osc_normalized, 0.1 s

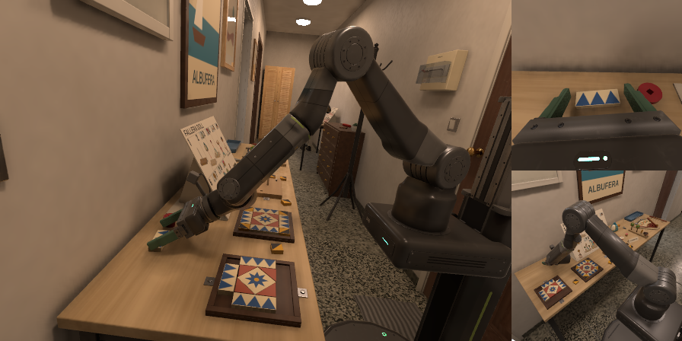R 781 150 29, 85 8 -53, 9 -100 0, 95. Camera 560 724 389, 0 -96 -29, -100 -3 9

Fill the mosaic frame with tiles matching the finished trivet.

[0.002, -0.003, -0.009, 0.000, 0.000, 0.000, -0.73]
